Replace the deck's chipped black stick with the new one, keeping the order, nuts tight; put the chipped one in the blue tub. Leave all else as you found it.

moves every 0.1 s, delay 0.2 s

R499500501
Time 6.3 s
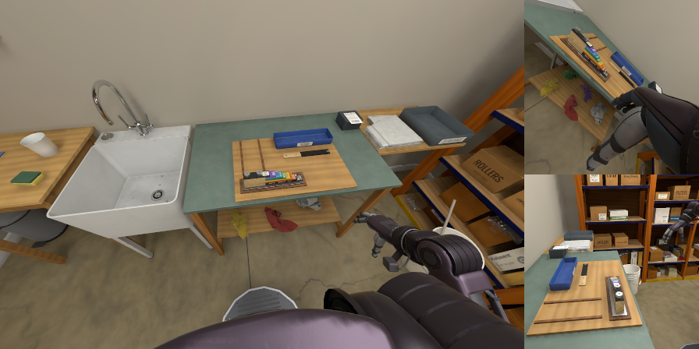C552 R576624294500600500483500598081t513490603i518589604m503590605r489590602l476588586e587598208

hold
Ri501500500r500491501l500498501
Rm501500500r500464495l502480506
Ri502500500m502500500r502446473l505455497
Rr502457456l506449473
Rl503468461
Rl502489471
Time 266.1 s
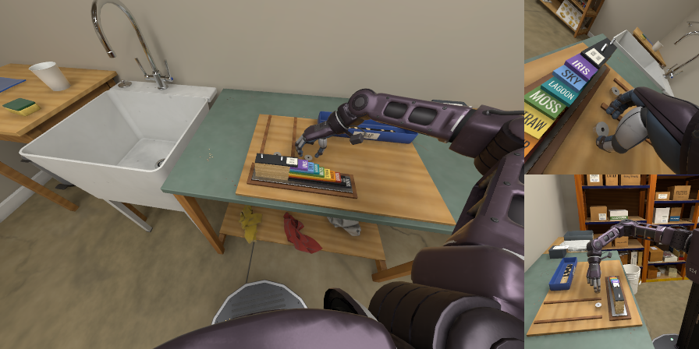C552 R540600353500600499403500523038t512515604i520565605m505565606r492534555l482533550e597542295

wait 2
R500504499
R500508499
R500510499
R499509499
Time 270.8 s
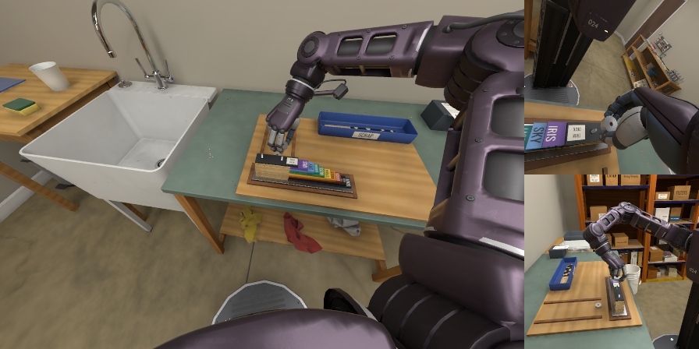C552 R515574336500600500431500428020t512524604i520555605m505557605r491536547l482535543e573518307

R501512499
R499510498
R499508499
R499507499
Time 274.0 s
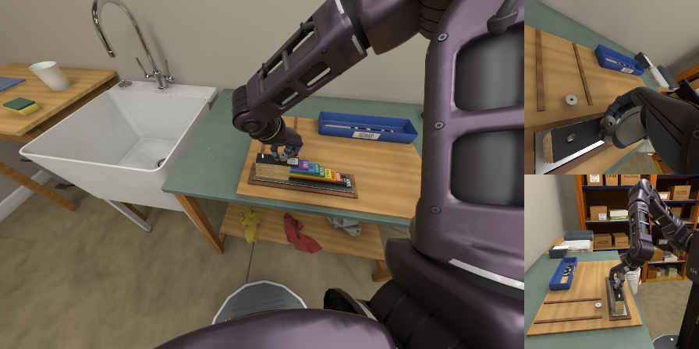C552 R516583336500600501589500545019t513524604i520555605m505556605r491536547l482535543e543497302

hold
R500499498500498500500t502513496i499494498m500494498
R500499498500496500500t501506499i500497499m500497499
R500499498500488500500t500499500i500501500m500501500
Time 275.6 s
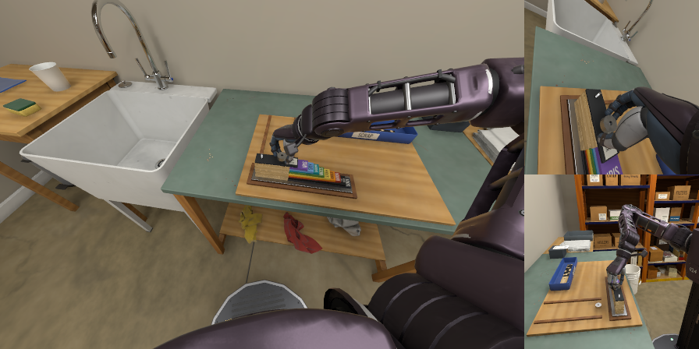C552 R515583335501600499438501578029t512519605i520560605m505560606r491534552l482533548e590521296

R499499501500455500500e505534508
R500500500501453500500
R499500499500449500500r500500501
R498500499500445500500
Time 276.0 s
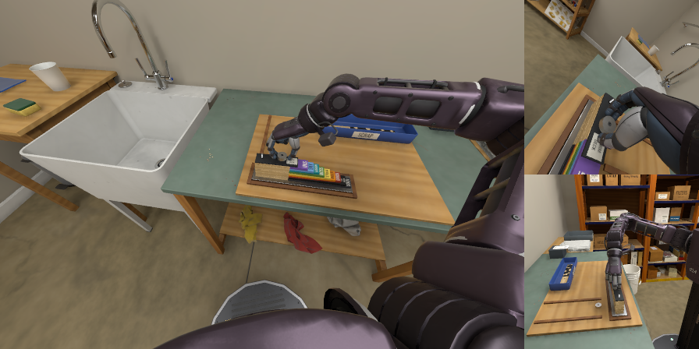C552 R516583336501600500401501515029t512519605i520560605m505560606r491534554l482533550e593534298

R498500499500443500500e468503526
R499501499500444500500e461488525
R499500499500461500500e470484516
R499499499501484500500
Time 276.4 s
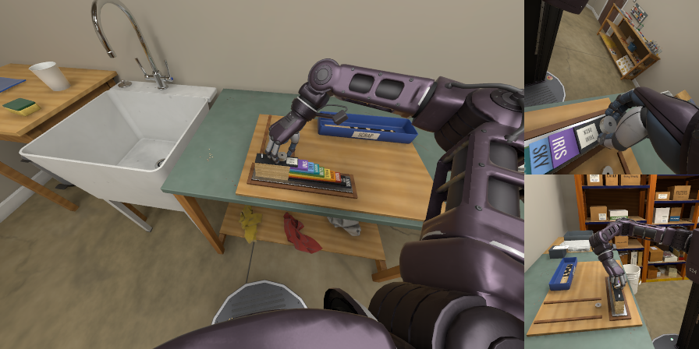C552 R516583335500600500416500446029t512519605i520560605m505560606r491534555l482533550e585537306

hold
hold
Rt500504500i500497500m500496500
R498500499500501500500t500506500i500496500m500494500e500496499
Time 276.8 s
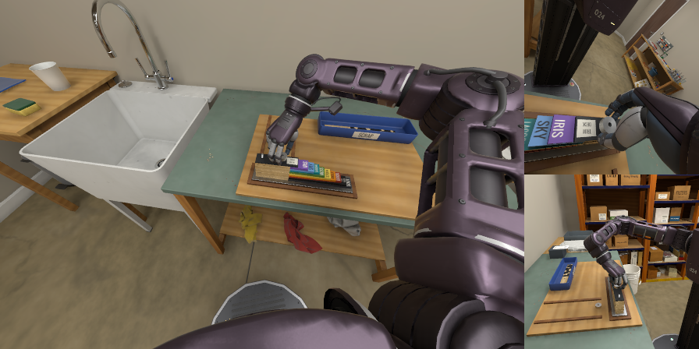C552 R516583336500600500431500428029t512519605i520560605m505560606r491534555l482533550e577533310

R498500499500502500500i500496500m500494500
R499500499500504500500t500500499i500496500
R499500498500511500500t501506499i499499500m500498499
R499500498500521500500t501511497i499498499m500496498r500500498l500500498
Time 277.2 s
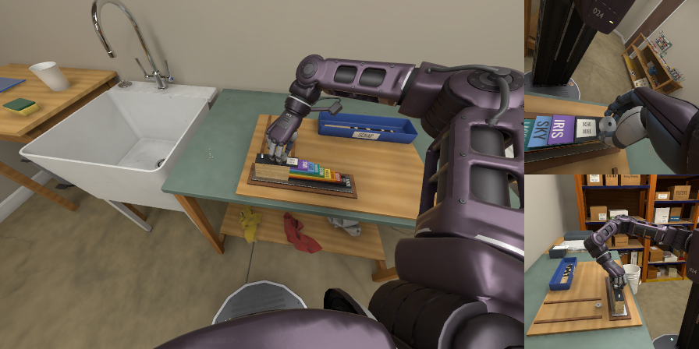C552 R515583336500600500429500429022t512522605i520556605m505556606r491534555l482533550e577532310

R500499499500537500500t502515496i499496499m500495497l501500498e525495482
R500499499500549500500t502515496r500500498
R499499498501554500500i499495499m500494498r500500498l501501498e527485473
R499499499501554500500i499494498m500493497r500500498
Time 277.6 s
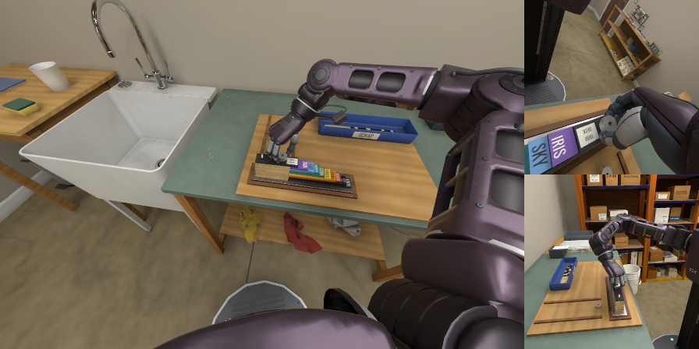C552 R516584336500600500404500472020t512524604i520556605m505556605r492534553l482533548e587530303

R498499499500548500500t503513496r500500498l500500498e509472480
R498499499500541501500r500500498l500500498
R499499499500536500500e496474490
R499499498500536500500r500500498l500500498e497489496
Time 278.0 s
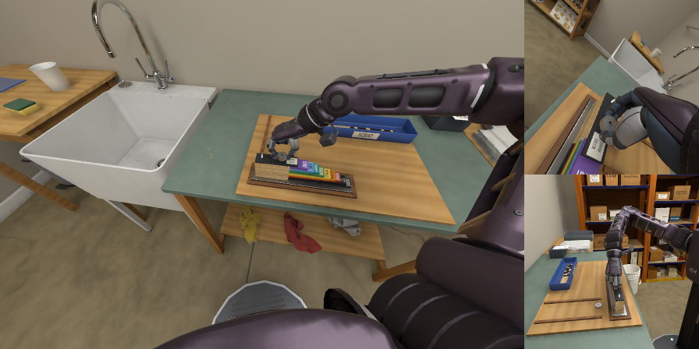C552 R515584336501600500406501535020t511524604i520556605m506555605r492534551l482534546e591523296

R499500498500538500500e500505503
R499499499500540500500m499493498r500501498l500501498e499515510
R499499500500546500500e488511517
R499499500500553500500
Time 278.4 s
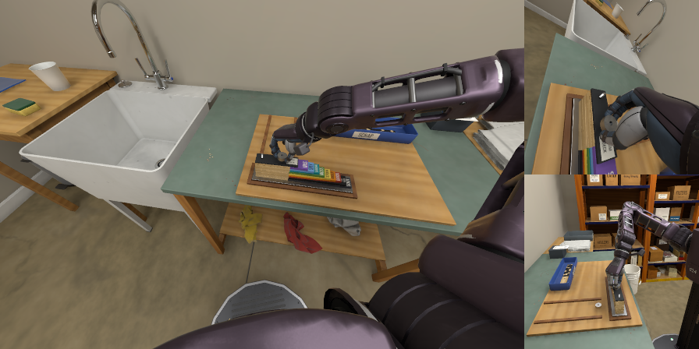C552 R515584335500600500437500578020t511524604i520556605m506556605r492534549l482534544e590518294

R498499500500557499500e454477522
R499500500500558499500r500501499e438459516
R499499499500558499500e427451506
R500499499500557498500e423455497
